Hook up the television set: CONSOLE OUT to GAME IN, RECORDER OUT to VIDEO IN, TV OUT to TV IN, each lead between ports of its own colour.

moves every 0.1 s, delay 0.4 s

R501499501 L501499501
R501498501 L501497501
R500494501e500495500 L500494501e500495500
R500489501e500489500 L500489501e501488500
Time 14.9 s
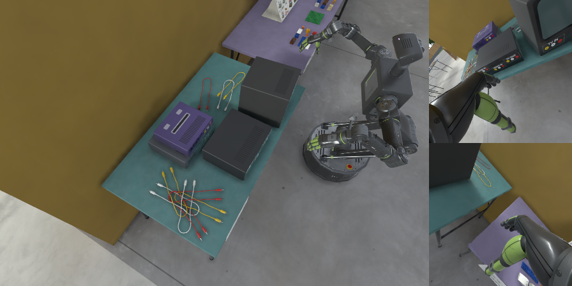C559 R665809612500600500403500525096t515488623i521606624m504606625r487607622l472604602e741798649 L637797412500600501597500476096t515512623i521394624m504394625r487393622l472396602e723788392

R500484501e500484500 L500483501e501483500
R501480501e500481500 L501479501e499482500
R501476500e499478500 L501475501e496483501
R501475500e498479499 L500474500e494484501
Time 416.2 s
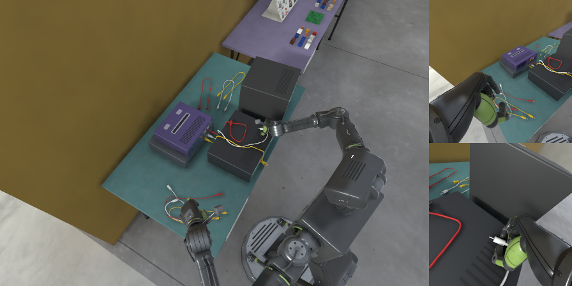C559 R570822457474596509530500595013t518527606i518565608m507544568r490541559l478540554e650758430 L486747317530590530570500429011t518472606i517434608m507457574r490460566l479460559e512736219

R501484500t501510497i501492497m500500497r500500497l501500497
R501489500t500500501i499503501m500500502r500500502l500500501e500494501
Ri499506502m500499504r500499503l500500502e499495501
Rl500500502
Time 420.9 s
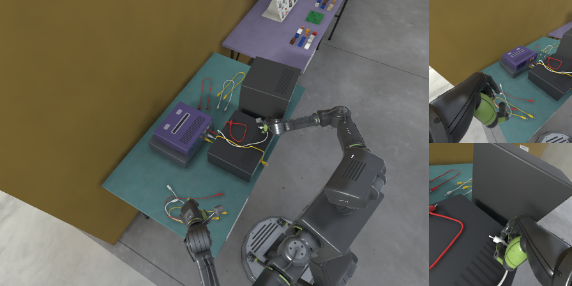C559 R570818456474596507527500596000t518536606i518556608m507545562r490543556l478542551e651756430 L486747317530590530570500429011t518472606i517434608m507457574r490460566l479460559e512736219

R509491487484505507500e516491499
R509494486485506507500e516495498
R510496485485507507500
R511498484485507507500
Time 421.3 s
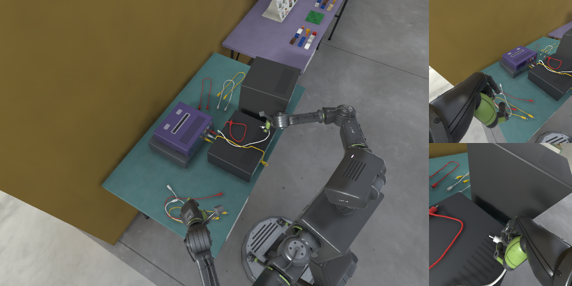C559 R572813453468594491529519594000t518535606i518556608m507545562r490543556l478542551e657753430 L486747317530590530570500429011t518472606i517434608m507457574r490460566l479460559e512736219

R511499484486507507500
R510500482486508508500
R510501481487508508500
R511504478487507509500
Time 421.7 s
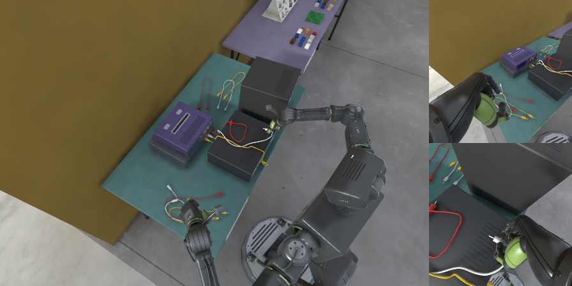C559 R576810445455585472534546582000t518535606i518556608m507545562r490543556l478542551e666751428 L486747317530590530570500429011t518472606i517434608m507457574r490460566l479460559e512736219

R511508475487507509500
R510512472488507509500
R508517469489507509500
R506524469492506508500
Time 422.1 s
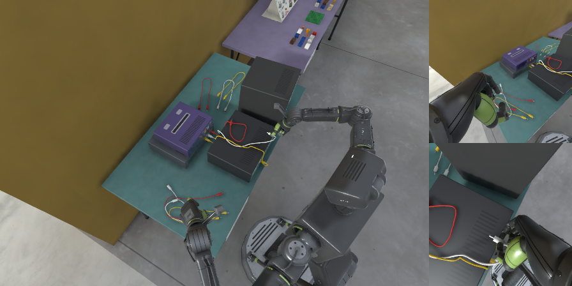C559 R579810436441571462536565567000t518535606i518556608m507545562r490543556l478542551e675751425 L486747317530590530570500429011t518472606i517434608m507457574r490460566l479460559e512736219

R504530471495504507500
R501531475498502505500
R499530480500501504500
R498525486501501504500
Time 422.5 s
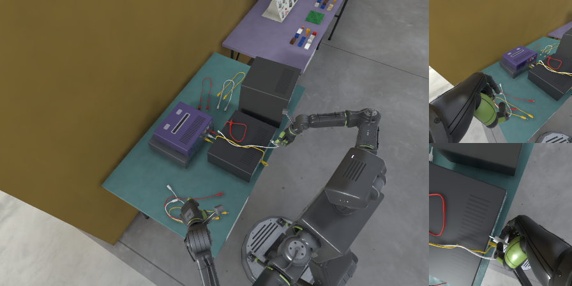C559 R582816424428555458532580551000t518535606i518556608m507545562r490543556l478542551e683752421 L486747317530590530570500429011t518472606i517434608m507457574r490460566l479460559e512736219

R499519490501501503500
R500510494
hold
hold
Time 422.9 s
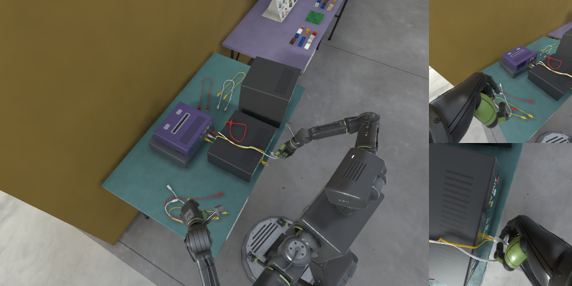C559 R582829414423549459527584548000t518535606i518556608m507545562r490543556l478542551e682758420 L486747317530590530570500429011t518472606i517434608m507457574r490460566l479460559e512736219

R501499500
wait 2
R499500503499496498500t502517491i504482487e494497504
R496501506499493497500
R494503508498490496500
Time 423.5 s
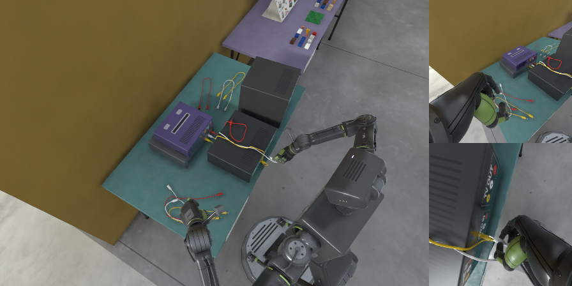C559 R581833412421547460526584548000t518535606i518556608m507545562r490543556l478542551e682760420 L486747317530590530570500429011t518472606i517434608m507457574r490460566l479460559e512736219

R494507508497488494500
R494510508497489495500
R495513505498492496500
R498513503499495498500
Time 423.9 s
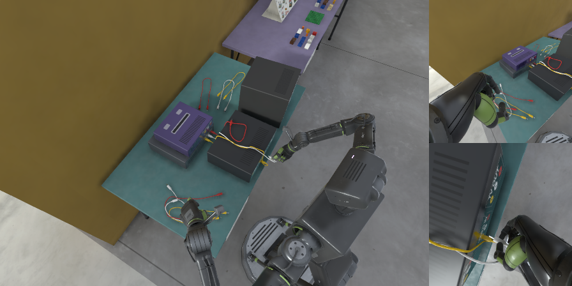C559 R580834414428550452525584549001t518535606i519556608m507545562r490543556l478542551e678759422 L486747317530590530570500429011t518472606i517434608m507457574r490460566l479460559e512736219

R500510501500498499500
R501506500
hold
hold
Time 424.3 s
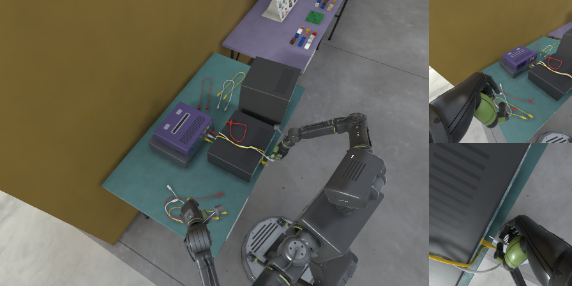C559 R578840416437552442524584549001t518535606i519556608m507545562r490543556l478542551e671762424 L486747317530590530570500429011t518472606i517434608m507457574r490460566l479460559e512736219

hold
hold
hold
hold
R498499502499500499500
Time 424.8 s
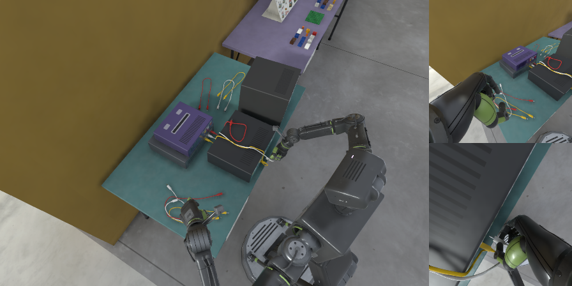C559 R578842416438552442524584549001t518535606i519556608m507545562r490543556l478542551e670763424 L486747317530590530570500429011t518472606i517434608m507457574r490460566l479460559e512736219

R496499503
R495498503499500499500
R496499503499501499500
R496499503499501499500
R496498503499501499500
R497498503500501499500
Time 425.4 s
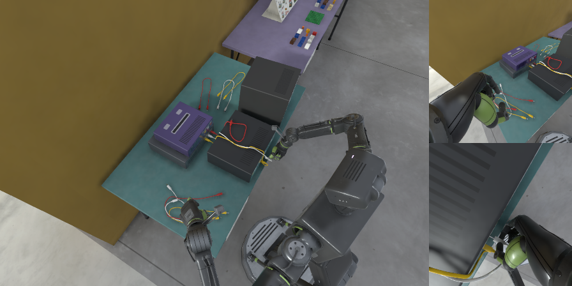C559 R577841417439552441525584548001t518535606i519556608m507545562r490543556l478542551e669764424 L486747317530590530570500429011t518472606i517434608m507457574r490460566l479460559e512736219

hold
hold
R496498503499502499500
R495498504498503496500
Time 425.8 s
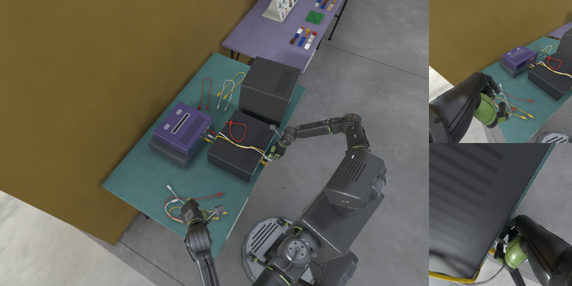C559 R575841418439553441528584546001t517535606i519556608m507545562r490543556l478542551e667764425 L486747317530590530570500429011t518472606i517434608m507457574r490460566l479460559e512736219

R494498504497504495500
R493498505497505495500
R492498505497505495500
R491498506498504495500t506517491i504482486
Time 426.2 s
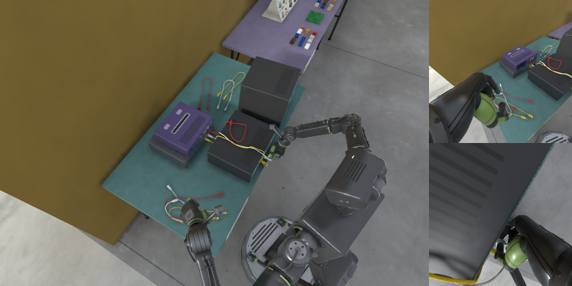C559 R575841418439553441530584545001t516535606i519556608m507545562r490543556l478542551e665764425 L486747317530590530570500429011t518472606i517434608m507457574r490460566l479460559e512736219

R491498507498503496500
R491498507498503497500
hold
hold
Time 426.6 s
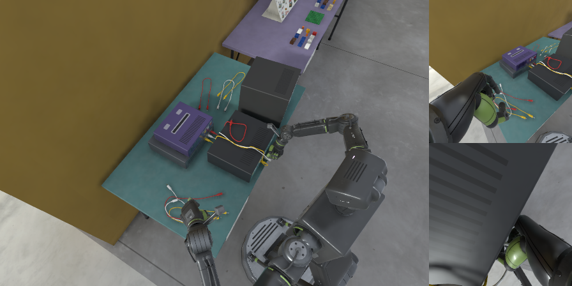C559 R574841418440555442539583539001t514535606i519557609m507545562r490543556l478542551e662765426 L486747316530590530570501429011t518472606i517434608m507457574r490460566l479460559e512736219

hold
R499498502t505509496i502490494
R501498500t499500500i500499500
R502499500t500498500i500502500
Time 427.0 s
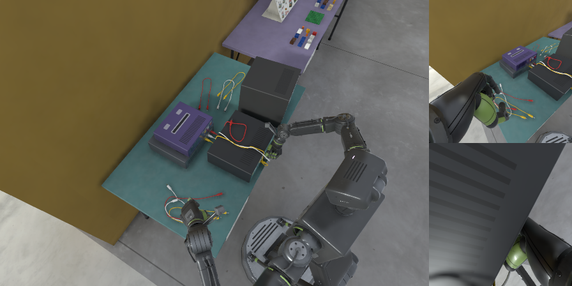C559 R572842419441557442544582535000t513535606i519557609m507545562r490543556l478542551e659765426 L486747316530590530570501429011t518472606i517434608m507457574r490460566l479460559e512736219

Rt499495500i499504499
Rt501493500i499509499m500499503r500499502l500499501
R502499499t503493501m500499506r500497503l501497503
R505497501t503498500i499504500r500498506l500499504
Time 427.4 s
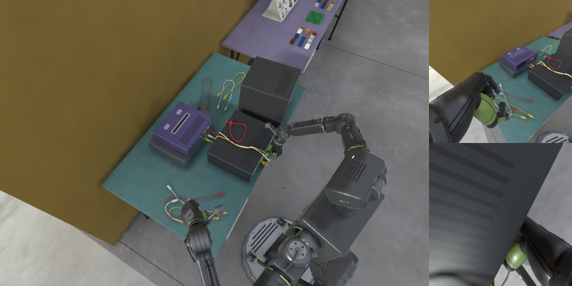C559 R573841419440557443544582536001t513535606i519557609m507545562r490543556l478542551e660765426 L486747317530590530570500429011t518472606i517434608m507457574r490460566l479460559e512736219

R509494504t503501500m499500506r500499504l501499503
R513489507m499500506l500501504
R517485511501500500500r500500502l501499504e514486501
R520480513503497498500m500500502l501499504
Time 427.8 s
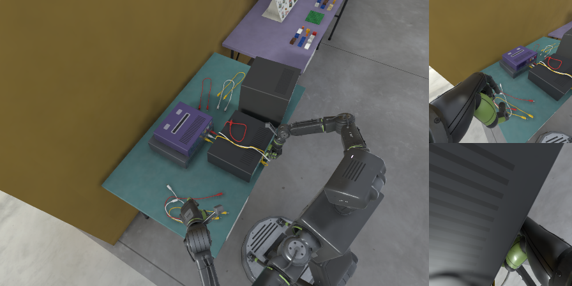C559 R573841419440557443544582536012t514528606i518565608m507544565r490541557l478540552e660765426 L486747317530590530570500429011t518472606i517434608m507457574r490460566l479460559e512736219

R522474512506494496500m500500501r500500502
R518471509510492495500m500500501r500500502l500500501
R512468505512490495500r500500502
R510464503513489495500r500500502
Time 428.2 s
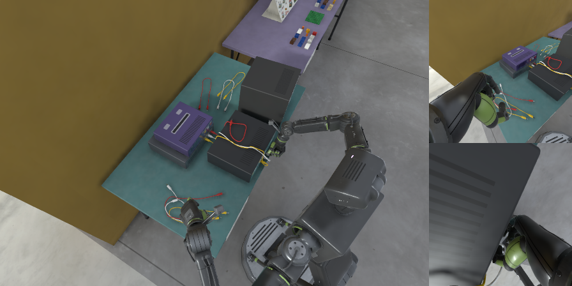C559 R578837422441557443544582536011t517529606i517566608m506544573r490540562l478540557e665761426 L486747317530590530570500429011t518472606i517434608m507457574r490460566l479460559e512736219

R510461503514489496500
R511457504514489498500
R512455504513489499500
R512453503513488499500
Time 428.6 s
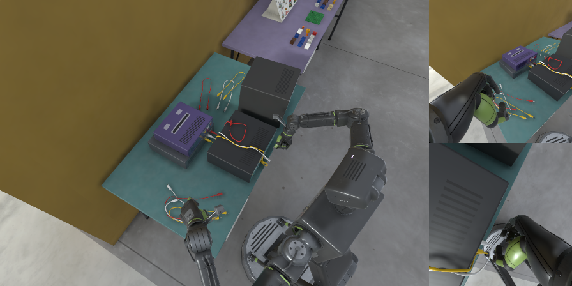C559 R586826426451568446545573552011t517529606i517566608m506544574r490540565l479539559e671754426 L486747317530590530570500429011t518472606i517434608m507457574r490460566l479460559e512736219

R512452503513488500500
R513451504513489501500 L500496502499503501500
R513452504513489502500 L499497504499507501500
R512452504513488503500 L497515508499510502500
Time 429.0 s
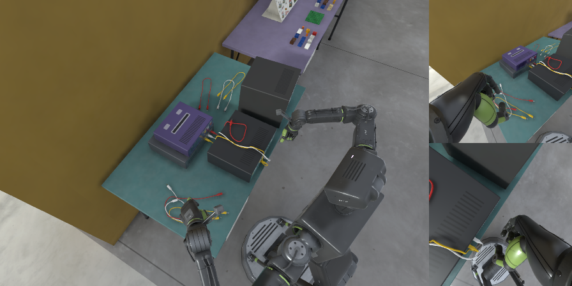C559 R591808428463581455537558573011t517529606i517566608m506544574r490540566l479539559e676747425 L486747317530590530570500429011t518472606i517434608m507457574r490460566l479460559e512736219

R512453504512488504500 L495535511498511502500
R512455504512488504500 L495544512498511502500
R511456504512487505500 L495546513499510502500
R511458503511487506500 L495546512499509502500
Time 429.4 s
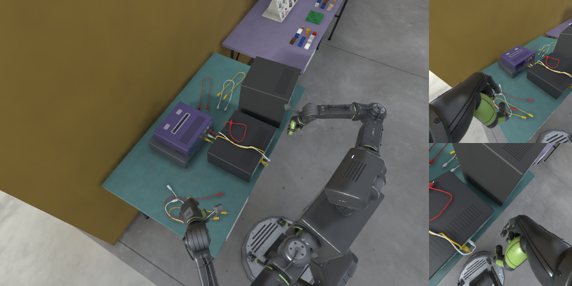C559 R598785431469590468521539590011t517529606i517566608m506544574r490540566l479539559e684740422 L485747318531591527565501424011t518472606i517434608m507457574r490460566l479460559e509737221

R511460503510488507500 L495546512499508502500
R509464502510488507500 L495546512500508502500
R508469502510488507500 L496546512500508502500
R507477502508489507500 L495546512499507502500
